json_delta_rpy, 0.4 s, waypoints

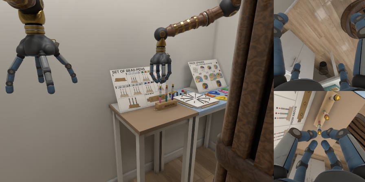R 593 -51 1002, 0 0 -100, -97 23 0, 22, tips 0 -22 179, 21 0 178, 0 21 178, -21 0 179. L 419 572 1091, 0 0 -100, 26 -97 0, 195, tips 0 110 179, 110 0 179, 0 -110 179, -110 0 179. Base. Camera -261 470 1225, 89 -37 -28, -39 -92 -2

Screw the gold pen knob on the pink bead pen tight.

{"right": {"position": {"x": -0.7, "y": -0.8, "z": -4.4}, "rotation": {"roll": 0.1, "pitch": 0.3, "yaw": 38.1}, "grip": 0.12, "thumb": {"thumb_x": 0.0, "thumb_y": -0.7, "thumb_z": 0.2}, "index": {"index_x": 0.3, "index_y": 0.0, "index_z": 0.1}, "middle": {"middle_x": 0.0, "middle_y": 0.3, "middle_z": 0.2}, "ring": {"ring_x": -0.3, "ring_y": 0.0, "ring_z": 0.2}}, "left": {"position": {"x": 0.1, "y": -0.2, "z": -0.2}}}
